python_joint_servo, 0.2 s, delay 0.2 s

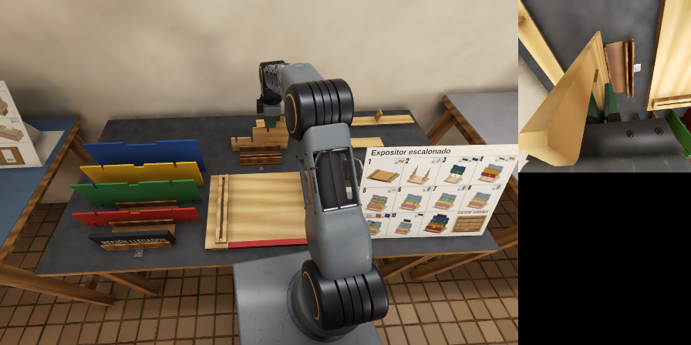R joints -1 46 71 0 63 98, 625 11 148, 0 0 -100, -99 12 0, 6. Torso joints 462. Base. Camera 12 154 720, 57 -10 -81, -17 -99 0
arm.servo_j([-0.020, 0.803, 1.243, -0.004, 1.098, 1.709])
arm.gripper.move(0.006)
torso.move(0.462)
base.move(0.000, 0.000, 0.000)

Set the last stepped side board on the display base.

arm.servo_j([-0.020, 0.789, 1.237, -0.004, 1.117, 1.709])
arm.gripper.move(0.000)
